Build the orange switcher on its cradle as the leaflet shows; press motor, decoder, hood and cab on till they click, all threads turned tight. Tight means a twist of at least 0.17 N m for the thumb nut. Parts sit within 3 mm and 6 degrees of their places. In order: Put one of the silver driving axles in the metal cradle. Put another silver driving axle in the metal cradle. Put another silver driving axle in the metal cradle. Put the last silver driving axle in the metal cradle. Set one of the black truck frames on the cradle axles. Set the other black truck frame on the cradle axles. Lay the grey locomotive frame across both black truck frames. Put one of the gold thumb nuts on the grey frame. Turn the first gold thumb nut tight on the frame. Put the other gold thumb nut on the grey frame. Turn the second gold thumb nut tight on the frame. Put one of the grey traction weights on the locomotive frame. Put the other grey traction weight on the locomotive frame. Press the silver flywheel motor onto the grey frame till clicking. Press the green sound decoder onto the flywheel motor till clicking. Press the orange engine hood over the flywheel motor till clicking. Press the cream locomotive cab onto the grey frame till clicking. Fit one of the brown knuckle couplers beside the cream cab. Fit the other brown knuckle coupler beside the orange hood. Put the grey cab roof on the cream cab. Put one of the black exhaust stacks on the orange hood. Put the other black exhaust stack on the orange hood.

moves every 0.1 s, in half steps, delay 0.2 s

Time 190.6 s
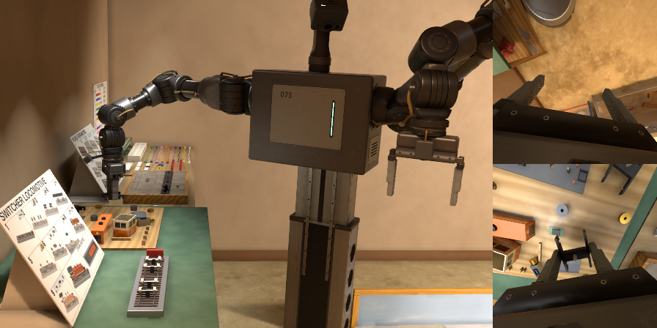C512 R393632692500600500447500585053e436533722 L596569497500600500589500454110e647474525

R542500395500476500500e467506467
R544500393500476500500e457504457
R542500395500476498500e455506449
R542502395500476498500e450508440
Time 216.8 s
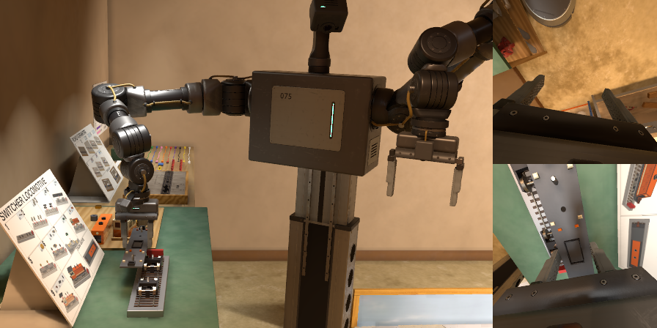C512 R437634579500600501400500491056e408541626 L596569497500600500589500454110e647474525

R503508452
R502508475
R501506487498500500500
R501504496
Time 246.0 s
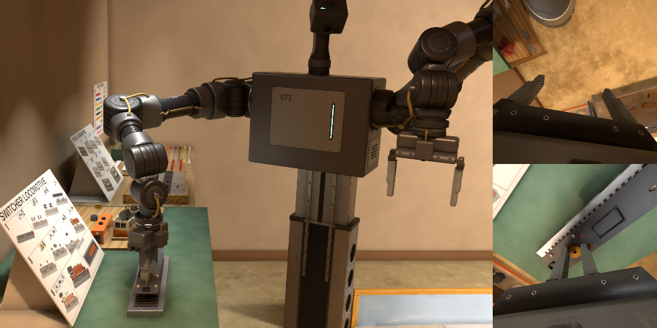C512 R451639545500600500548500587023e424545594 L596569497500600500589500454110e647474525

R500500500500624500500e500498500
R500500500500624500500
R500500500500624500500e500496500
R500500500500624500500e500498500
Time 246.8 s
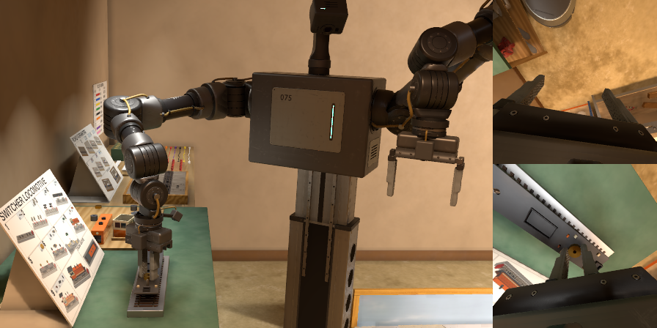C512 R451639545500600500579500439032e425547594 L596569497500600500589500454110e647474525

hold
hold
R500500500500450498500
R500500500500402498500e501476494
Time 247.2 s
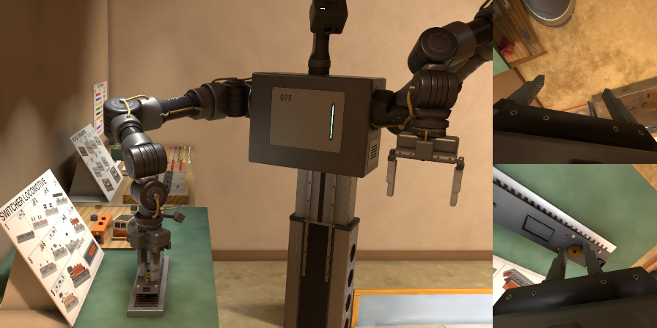C512 R451639545500600500577500437032e425547594 L596569497500600500589500454110e647474525

R500498502500378500500
R500498500500376500500
R500498500500376500500
R500500500500378500500e506476490
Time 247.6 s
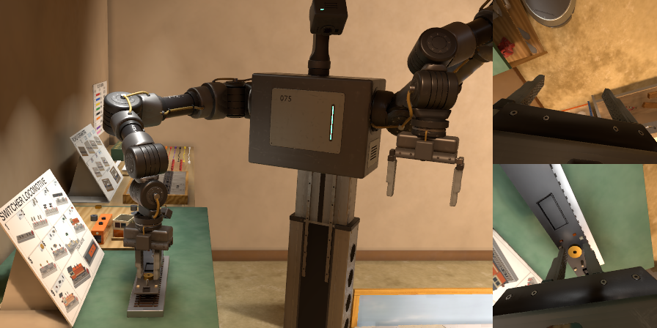C512 R451639545500600500600500507032e425543592 L596569497500600500589500454110e647474526

R500500500500378500500
R500500500500376500500
R500500500500376500500e508476490
R500498500500376500500
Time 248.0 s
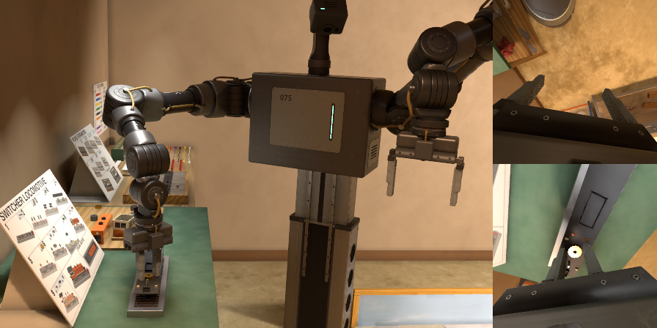C512 R451639545500600500568500573032e426539591 L596569497500600500589500454110e647474525

R500500500500376498500
R500500500500376498500e510472489
R500500500500376500500e504482493
R500498500500376500500
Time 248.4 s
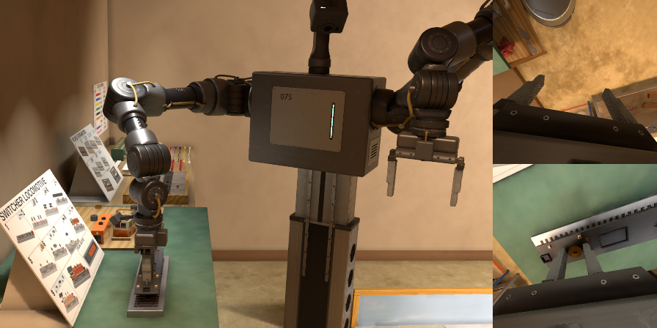C512 R451639545500600500489500599032e427535589 L596569497500600500589500454110e647474525

R500498500500378500500e498500500
R500498500500376500500
R500500502500376498500e499504502
R500500500500376498500
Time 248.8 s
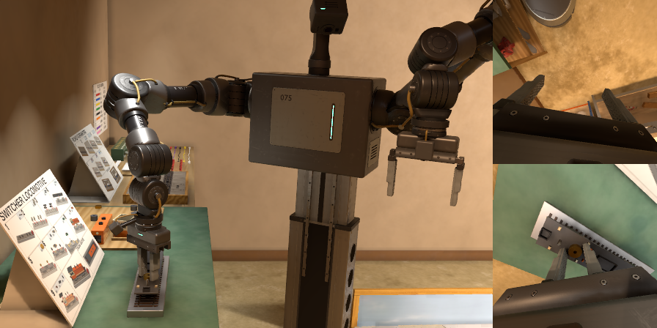C512 R451639545500600501412500547032e428532588 L596569497500600500589500454110e647474525

R498500500500378500500e497504503
R500500500498376500500
R500500500500376500500e495504503
R500498500500376500500
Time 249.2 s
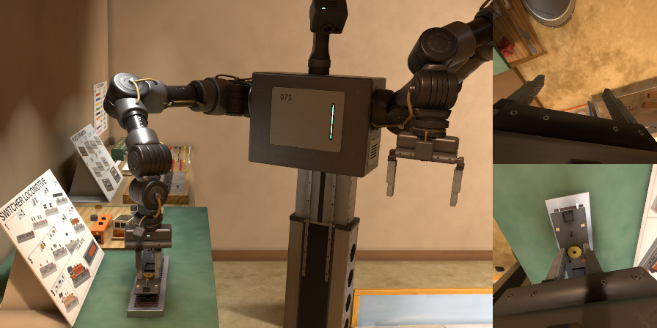C512 R451639545500600501404500473032e428532588 L596569497500600500589500454110e647474525

R500500502500376500500e497502503
R500500500500376498500
R500502500500378498500
R500500500500386500483
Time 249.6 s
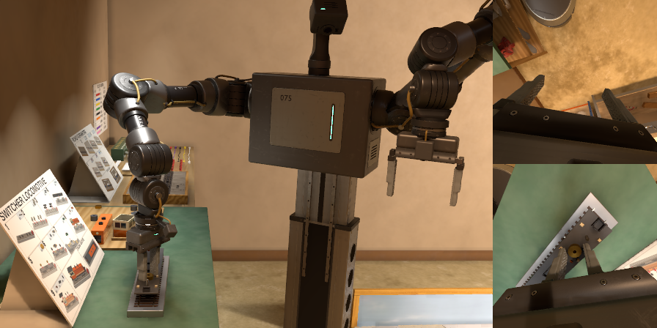C512 R451639545500600500459500409032e428532588 L596569497500600500589500454110e647474525

R500500502500424500500
R500498500500468500500
hold
hold
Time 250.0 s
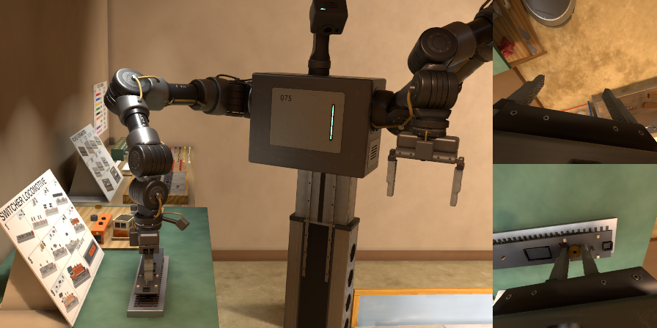C512 R451639545500600500522500402023e429529587 L596569497500600500589500454110e647474525

hold
hold
R500500500500548500500
R500500500500596500500
R500500500500620500500
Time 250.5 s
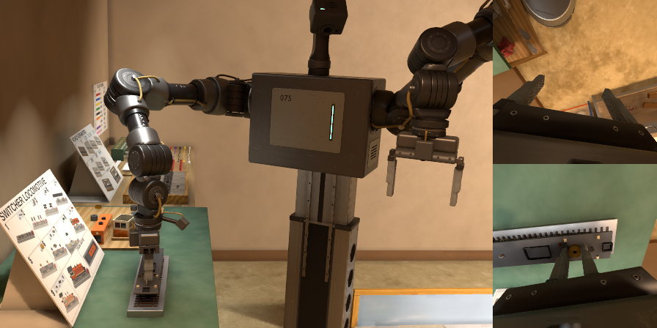C512 R451639545500600500520500402023e429530587 L596569497500600500589500454110e647474525

R500500500500622500500
R500500500500624500500
R500500500500624500500
R500500500500624500500
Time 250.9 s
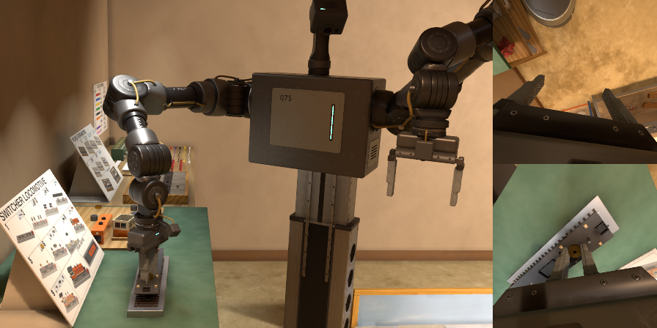C512 R451639545500600500451500413023e427534589 L596569497500600500589500454110e647474525

R500500500500624500500
R500500500500624500500e496518507
R500500500500624500500
R500500500500622500500
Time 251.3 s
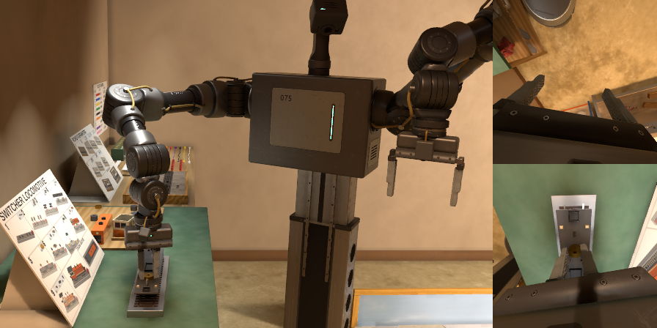C512 R451639545500600500402500481023e425539591 L596569497500600500589500454110e647474525

R500500500500624500500
R500500500500624500500
R500500500500622500500e498516507
R500500500500624500500e500500500
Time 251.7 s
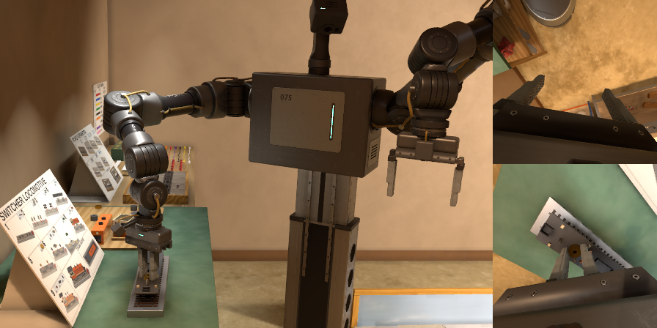C512 R451639545500600500429500571023e424545593 L596569497500600500589500454110e647474525

R500500500500624500500
R500500500500624500500e500496500
R500500500500624500500
R500500500500624500500e500502500
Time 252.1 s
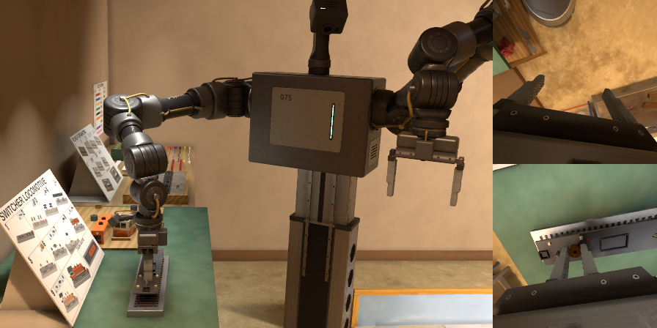C512 R451639545500600500497500600023e424546594 L596569497500600500589500454110e647474525

R500500500500624500500e500498500
R500500500500624500500
R500500500500624500500e501492496
R500500500500624500500
